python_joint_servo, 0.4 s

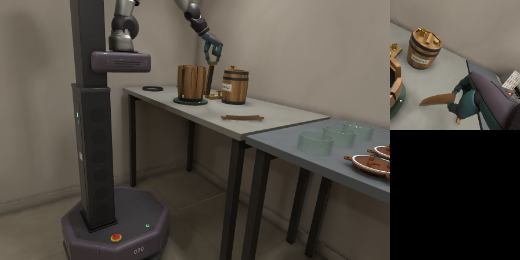R joints 5 11 -22 129 46 5 -45, 432 -164 1037, 0 -2 -100, 91 -42 1, 10, tips 15 29 124, 16 62 126, 7 46 62, -11 43 56, -22 42 51. Torso joints 747. Base. Camera -386 -1122 1073, 58 76 -29, 80 -59 6
arm.servo_j([0.093, 0.184, -0.383, 2.253, 0.802, 0.083, -0.793])
arm.gripper.move(0.010)
arm.move_thumb(0.015, 0.029, 0.124)
arm.move_index(0.016, 0.062, 0.126)
arm.move_middle(0.007, 0.046, 0.062)
arm.move_ring(-0.011, 0.043, 0.056)
arm.move_little(-0.022, 0.042, 0.051)
torso.move(0.747)
base.move(0.000, 0.000, 0.000)

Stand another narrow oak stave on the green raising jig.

arm.servo_j([0.591, 0.120, 0.094, 2.311, 1.194, 0.183, -1.518])
arm.gripper.move(0.000)
arm.move_thumb(0.016, 0.039, 0.122)
arm.move_index(0.017, 0.051, 0.122)
arm.move_middle(0.007, 0.045, 0.063)
arm.move_ring(-0.011, 0.043, 0.055)
arm.move_little(-0.021, 0.042, 0.051)
